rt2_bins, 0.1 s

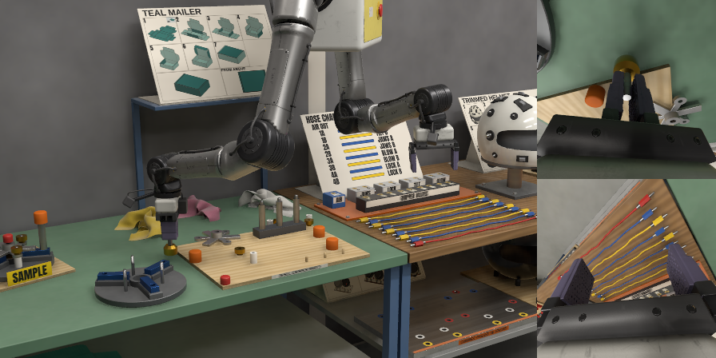R -253 -1 222, -4 -4 -100, 96 26 -5, 94. L 381 274 69, 0 0 -100, 30 -95 0, 11. Base. Camera -420 1914 672, 30 -92 -25, -95 -30 -2

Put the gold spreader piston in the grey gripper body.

0 128 128 128 128 128 128 0 127 140 134 128 128 128 254 128 128 128
